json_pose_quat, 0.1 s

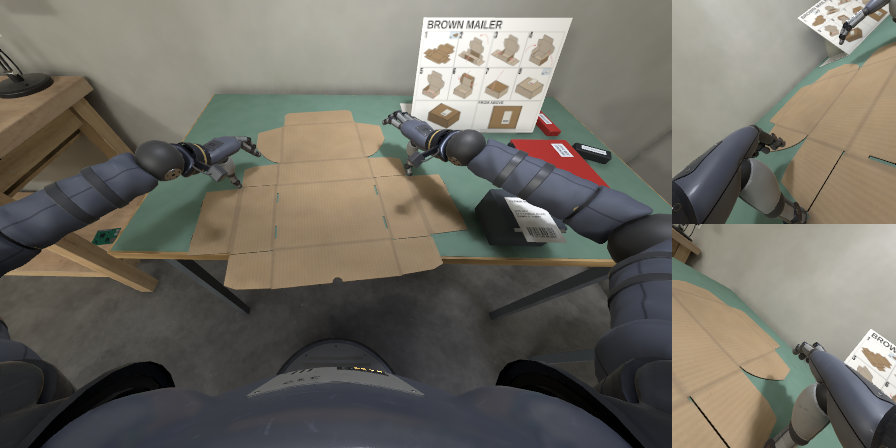R 680 -180 855, 43 21 -88, 79 39 48, 96, tips 17 -35 106, 21 130 107, 4 130 108, -13 131 105, -31 125 83. L 602 242 852, 32 -16 -94, -86 36 -35, 91, tips 13 6 124, 21 -98 127, 4 -102 125, -13 -102 121, -27 -98 105. Base. Head 0 55. Camera 121 -1 1273, 57 0 -82, 0 -100 0
{"right": {"position": [0.680, -0.180, 0.855], "rotation": [0.131, 0.514, 0.822, 0.207], "gripper": 0.096, "thumb": [0.017, -0.035, 0.106], "index": [0.021, 0.130, 0.107], "middle": [0.004, 0.130, 0.108], "ring": [-0.013, 0.131, 0.105], "little": [-0.031, 0.125, 0.083]}, "left": {"position": [0.602, 0.242, 0.852], "rotation": [0.091, -0.543, 0.820, -0.155], "gripper": 0.091, "thumb": [0.013, 0.006, 0.124], "index": [0.021, -0.098, 0.127], "middle": [0.004, -0.102, 0.125], "ring": [-0.013, -0.102, 0.121], "little": [-0.027, -0.098, 0.105]}, "base": [0.000, 0.000, 0.000], "head": [-0.004, 0.964]}

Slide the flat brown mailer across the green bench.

{"right": {"position": [0.645, -0.185, 0.850], "rotation": [0.121, 0.516, 0.825, 0.197], "thumb": [0.017, -0.037, 0.105], "ring": [-0.013, 0.131, 0.104]}, "left": {"position": [0.582, 0.233, 0.851], "rotation": [0.085, -0.473, 0.858, -0.182], "gripper": 0.096, "thumb": [0.013, 0.013, 0.123], "index": [0.021, -0.102, 0.125], "little": [-0.028, -0.102, 0.103]}}
